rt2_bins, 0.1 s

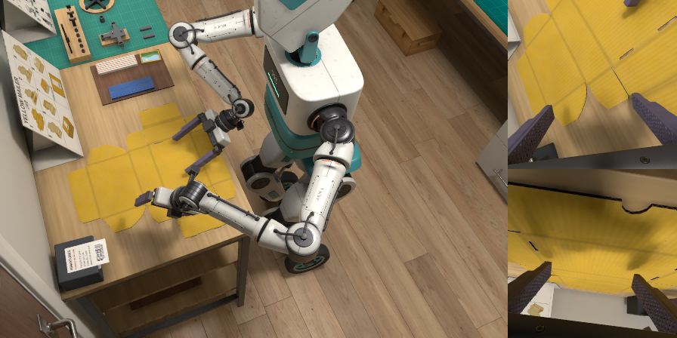R 434 -30 33, 82 6 -58, -7 100 0, 128. L 552 174 81, 35 -42 -84, -84 26 -48, 124. Base. Camera 552 903 1424, -20 -49 -85, -95 30 5

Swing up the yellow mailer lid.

0 128 128 125 128 127 129 1 138 123 128 113 138 143 8 128 128 128
